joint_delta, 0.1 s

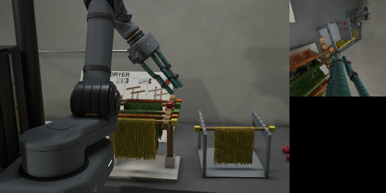R joints -68 -25 21 94 -66 85 -37, 288 511 284, 62 1 -78, 67 51 54, 31. Torso joints 749. Base. Camera 384 -712 581, -16 95 -26, 99 16 -2

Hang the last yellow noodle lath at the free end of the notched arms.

R553500497534506424506500
